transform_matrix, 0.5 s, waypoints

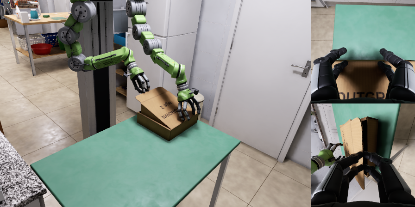R 441 -46 150, 72 0 -69, -69 0 -72, 0, tips 18 -6 147, 18 5 147, -18 4 146, -18 -4 146. L 746 12 97, 50 -1 -87, -1 -100 0, 79, tips 19 48 147, 18 -48 147, -18 -48 147, -18 48 147. Base. Camera 1304 -947 747, -57 67 -48, 73 68 7
right matrix: -0.003 -0.691 0.723 0.441 -1.000 -0.001 -0.005 -0.046 0.004 -0.723 -0.691 0.150; gripper: 0.000; thumb: 0.018 -0.006 0.147; index: 0.018 0.005 0.147; middle: -0.018 0.004 0.146; ring: -0.018 -0.004 0.146
left matrix: 0.865 -0.006 0.501 0.746 -0.004 -1.000 -0.005 0.012 0.501 0.003 -0.865 0.097; gripper: 0.079; thumb: 0.019 0.048 0.147; index: 0.018 -0.048 0.147; middle: -0.018 -0.048 0.147; ring: -0.018 0.048 0.147
base: 0.000 0.000 0.000

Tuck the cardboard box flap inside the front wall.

right matrix: -0.003 -0.691 0.723 0.442 -1.000 -0.001 -0.005 -0.046 0.005 -0.723 -0.691 0.150; thumb: 0.018 -0.001 0.143; index: 0.018 -0.003 0.142; middle: -0.018 -0.001 0.143; ring: -0.018 0.001 0.143
left matrix: 0.866 -0.007 0.501 0.745 -0.005 -1.000 -0.005 0.014 0.501 0.002 -0.866 0.094; gripper: 0.080; ring: -0.018 0.047 0.146
